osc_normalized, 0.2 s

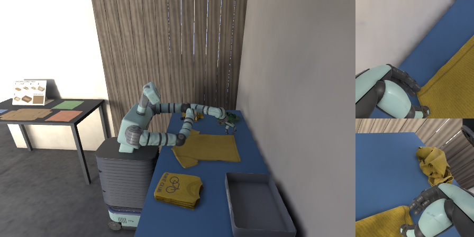R 479 232 33, 0 0 -100, 2 100 0, 27, tips 12 20 104, 18 60 105, 4 60 105. L 807 142 33, 0 0 -100, -100 3 0, 27, tips 12 -19 104, 18 -59 105, 3 -60 105. Base. Camera 542 -1346 848, -10 90 -42, 99 10 -2

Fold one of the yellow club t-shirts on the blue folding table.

[0.001, -0.011, -0.071, 0.000, 0.000, 0.000, 0.31, 0.000, 0.000, 0.000, 0.000, 0.000, 0.000, 0.000, 0.000, 0.000, -0.001, 0.001, -0.072, 0.000, 0.000, 0.000, 0.31, 0.000, 0.000, 0.000, 0.000, 0.000, 0.000, 0.000, 0.000, 0.000, 0.000, 0.000, 0.000]
